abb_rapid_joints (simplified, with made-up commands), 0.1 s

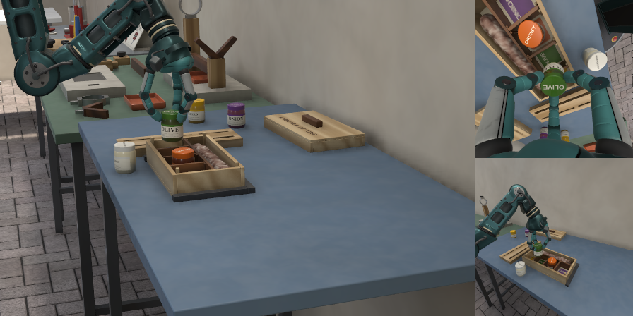R joints 22 0 130 -29 -101 -144, 341 -160 125, 0 1 -100, -33 94 1, 38, tips 0 -27 152, 23 13 152, -25 14 152. Torso joints 720. Base. Camera -299 -1626 491, 46 84 -28, 88 -48 -2
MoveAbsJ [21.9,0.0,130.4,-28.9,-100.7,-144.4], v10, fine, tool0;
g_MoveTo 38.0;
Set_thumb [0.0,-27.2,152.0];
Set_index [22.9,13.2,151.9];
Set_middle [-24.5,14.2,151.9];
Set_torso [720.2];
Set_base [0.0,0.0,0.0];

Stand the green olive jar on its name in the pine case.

MoveAbsJ [24.8,0.1,128.5,-28.1,-97.9,-145.0], v150, fine, tool0;
g_MoveTo 23.5;
Set_thumb [0.0,-14.4,147.2];
Set_index [7.0,4.1,144.7];
Set_middle [-8.5,4.7,145.2];
